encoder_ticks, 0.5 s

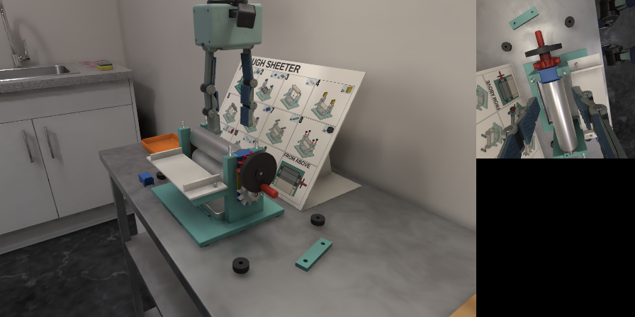R joints 7 23 23 108 -11 51 -70, 476 96 1005, 0 0 -100, -100 -4 0, 56. Torso joints 387. Base. Camera 186 -389 1171, 49 78 -40, 84 -54 -2
2127,2313,2312,3279,1919,2624,1248,56,387,0,0,2048

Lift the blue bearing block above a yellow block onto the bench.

2138,2324,2302,3280,1914,2612,1244,56,387,0,0,2048
